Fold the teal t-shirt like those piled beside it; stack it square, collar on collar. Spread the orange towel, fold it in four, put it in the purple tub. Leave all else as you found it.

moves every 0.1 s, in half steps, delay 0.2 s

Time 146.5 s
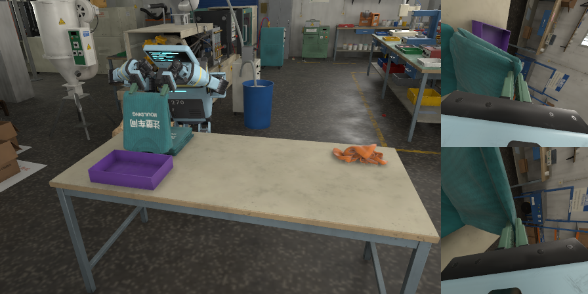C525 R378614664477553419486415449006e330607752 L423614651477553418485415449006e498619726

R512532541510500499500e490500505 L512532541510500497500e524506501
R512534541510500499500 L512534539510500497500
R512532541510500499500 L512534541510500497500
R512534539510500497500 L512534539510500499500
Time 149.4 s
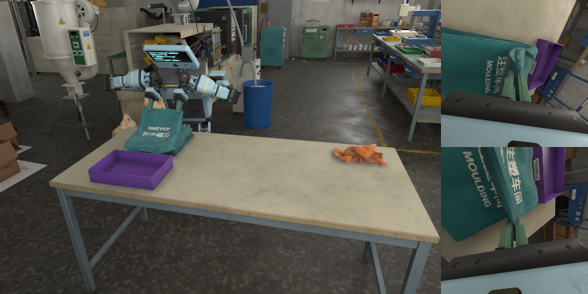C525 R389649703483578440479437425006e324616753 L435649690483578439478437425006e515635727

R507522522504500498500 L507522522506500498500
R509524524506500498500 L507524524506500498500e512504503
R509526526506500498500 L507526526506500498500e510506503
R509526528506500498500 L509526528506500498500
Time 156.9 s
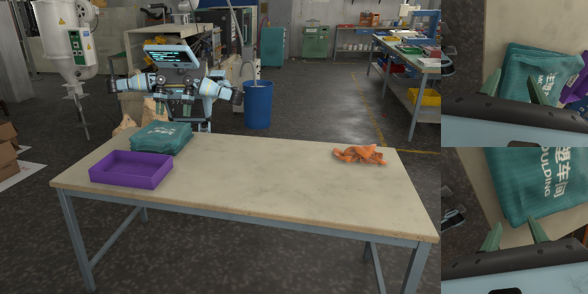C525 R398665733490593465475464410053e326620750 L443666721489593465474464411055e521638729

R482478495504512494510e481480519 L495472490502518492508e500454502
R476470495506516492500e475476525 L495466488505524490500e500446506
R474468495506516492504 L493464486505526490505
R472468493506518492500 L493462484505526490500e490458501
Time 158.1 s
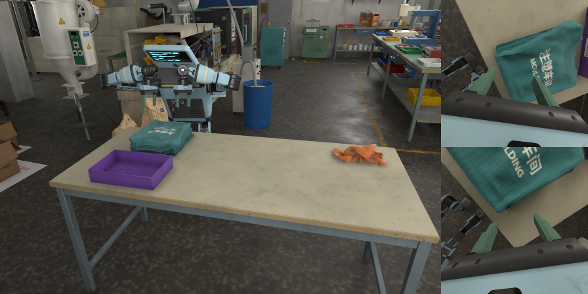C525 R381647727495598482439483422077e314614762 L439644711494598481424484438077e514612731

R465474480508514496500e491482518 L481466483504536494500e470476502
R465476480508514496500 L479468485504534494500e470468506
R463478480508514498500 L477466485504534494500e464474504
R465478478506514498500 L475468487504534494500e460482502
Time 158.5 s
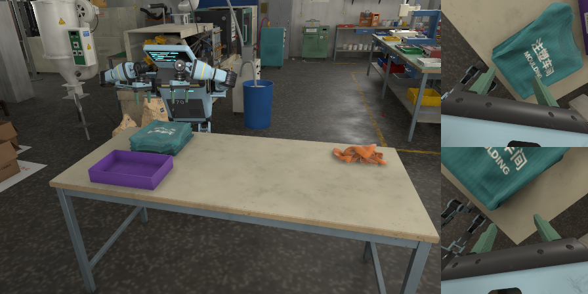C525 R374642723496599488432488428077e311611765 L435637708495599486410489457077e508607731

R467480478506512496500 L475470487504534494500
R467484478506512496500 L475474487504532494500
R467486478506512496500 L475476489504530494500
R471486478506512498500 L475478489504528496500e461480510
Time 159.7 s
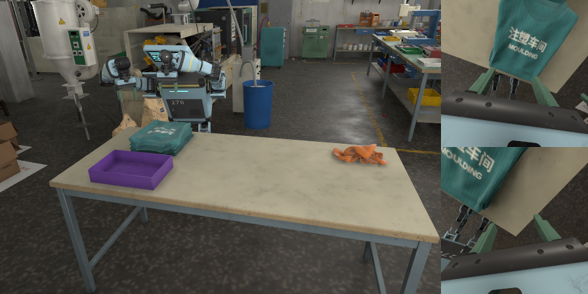C525 R358634712500600500418500443077e312610765 L422624701499600497400499510077e486599734

hold
B500502500
B500504500
L502500500500502500500 B501505499
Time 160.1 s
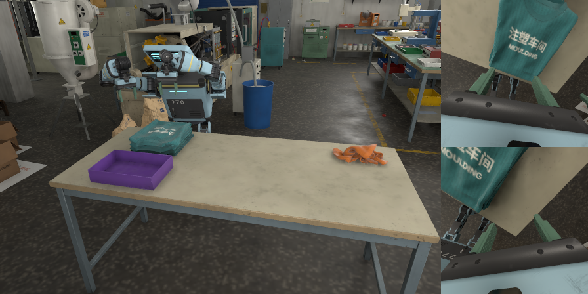C525 R358634712500600500417500443077e312610765 L422624701499600496400499510077e487599734

B501505499
B501507500
B501508500
B501509499
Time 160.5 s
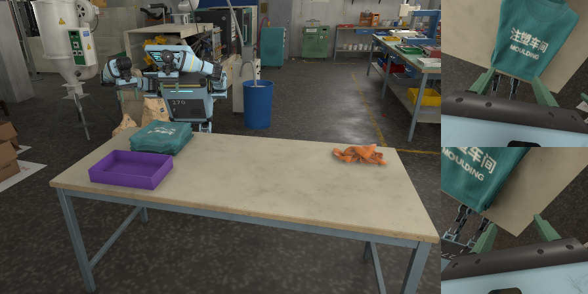C525 R360634711500600500417500444077e314610765 L425624701499600496401499511077e489599734

B501511499
B501512499
B501513499
B501514499
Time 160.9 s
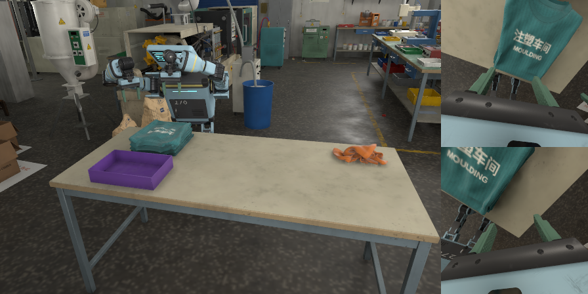C525 R365634711500600500417500444077e319610764 L429624700499600496401499511077e493599733

B502516498
B502517498
B502518498
B502519499
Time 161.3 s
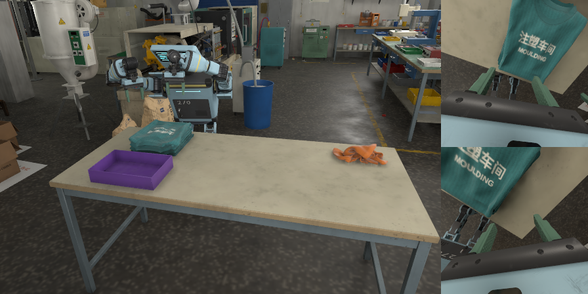C525 R371634710500600500417500444077e325610764 L435624699499600496401499511077e499599731

R500500500 B502520499
B502521498
B502522498
B502523498
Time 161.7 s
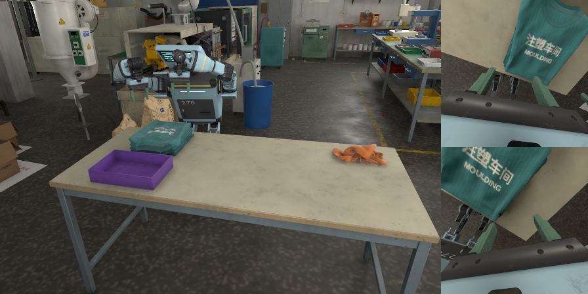C525 R379634708500600500417500445077e333610763 L443624697499600496401499512077e507599729

B503525498
B503526498
B503526498
B503527497
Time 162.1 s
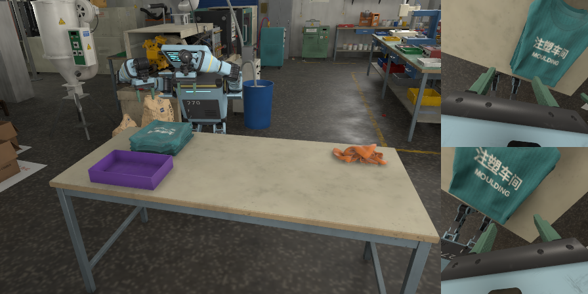C525 R388634707500600500416500445077e343610761 L453624695499600496401499513077e517599726

B503529497
B503530497
B503530498
B503531498
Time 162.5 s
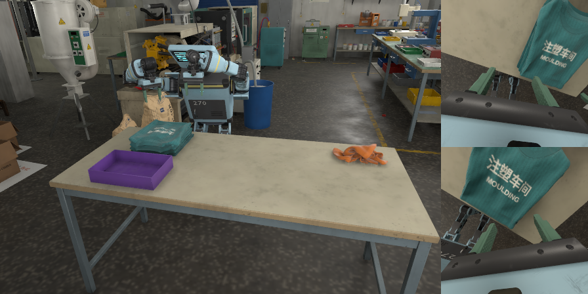C525 R401634704500600500416500446077e355611759 L465624692499600496401499513077e529599723

B503532497
B503532497
B503533497
B504534497
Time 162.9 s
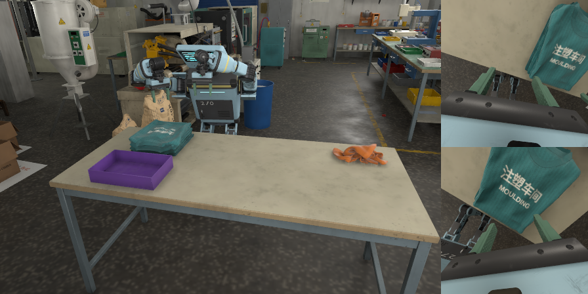C525 R412634702500600500416500447077e368610757 L476624689499600496401499514077e542599720

B504535497
B504536497
B504537497
B504537497
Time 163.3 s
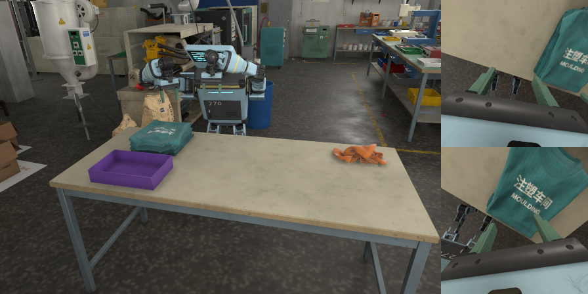C525 R426634699500600500415500447077e382610755 L490624686499600497401499515077e556599716

L500500500 B504537497
B504538496
B504538496
B504539497
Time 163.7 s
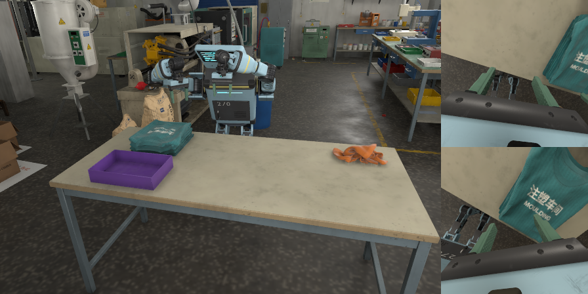C525 R441634696500600500414500448077e398610752 L505624682499600497401499516077e570599711

B504539497
B504540497
B504540496
B504540496
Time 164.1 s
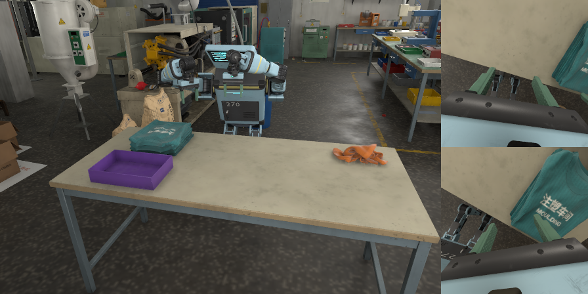C525 R457634692500600500414500449077e414610749 L520624678499600497401499517077e586599706

B504540497
B504541497
B504540496
B505540496
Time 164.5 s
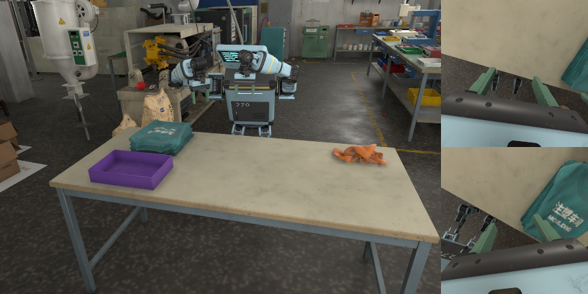C525 R473634689500600500413500450077e431610746 L536624673498600497402499518077e603599701

B505541497
B504542497
B504542496
B504541496
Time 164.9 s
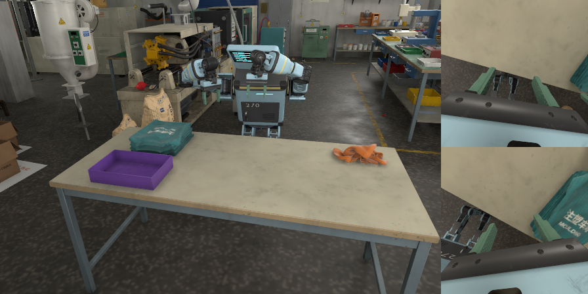C525 R489634684500600500413500451077e448611742 L552624668498600497402499519077e619599696

B504541496
B504541497
B505541497
B505541496
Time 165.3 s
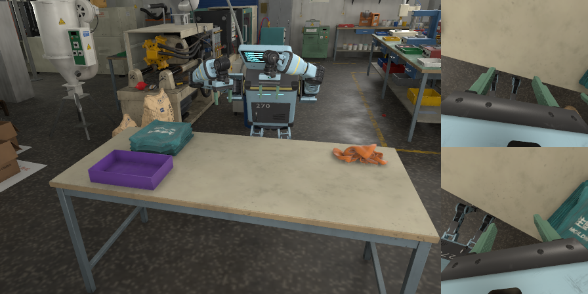C525 R505634680500600500412500452077e464610738 L568624664498600497402499520077e635599690

B504540496
B504540497
B504540497
B504539496
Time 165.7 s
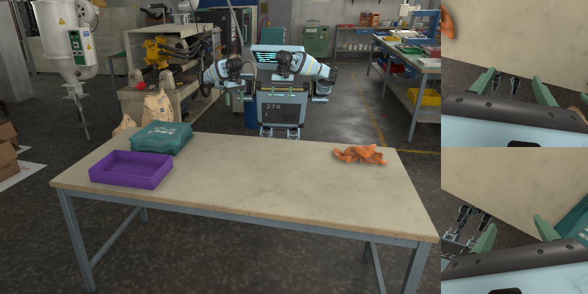C525 R521634676500600500412500453077e481610734 L584624659498600497402499521077e651599684

B504539496
B504539497
B504539497
B504538497
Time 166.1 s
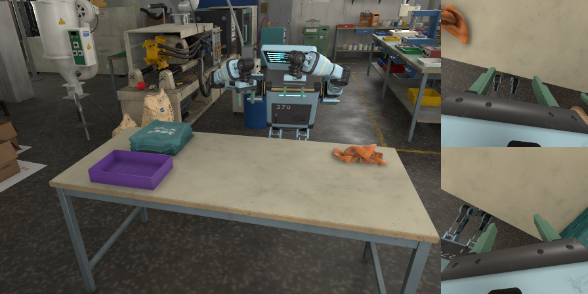C525 R536634672500600500411500454077e497610730 L599624654498600497403499522077e667599678

B504537497
B504536497
B504536497
B504536497
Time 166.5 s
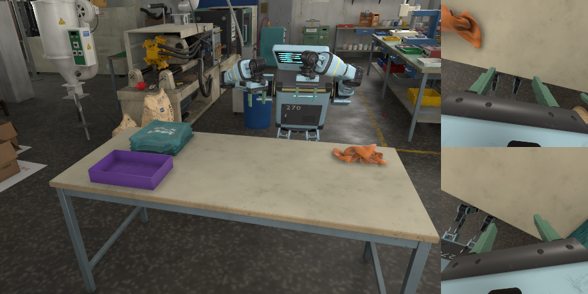C525 R551634667500600500411500455077e512610726 L613624649498600497403499523077e681599673

B504535497
B503534497
B503534497
B504533497
